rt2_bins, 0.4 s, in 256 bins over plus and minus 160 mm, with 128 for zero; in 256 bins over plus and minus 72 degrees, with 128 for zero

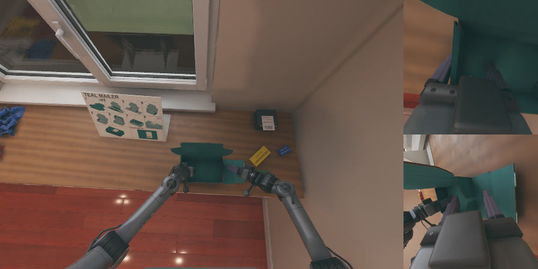R 375 -170 813, 45 62 -65, -1 -72 -70, 56. L 373 90 757, 24 -2 -97, -3 -100 1, 79. Base. Head 0 69. Camera 216 0 1724, 36 0 -93, 0 -100 0

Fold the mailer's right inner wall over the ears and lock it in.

0 127 111 144 114 133 131 212 128 128 127 128 128 128 39 128 128 128 128 128
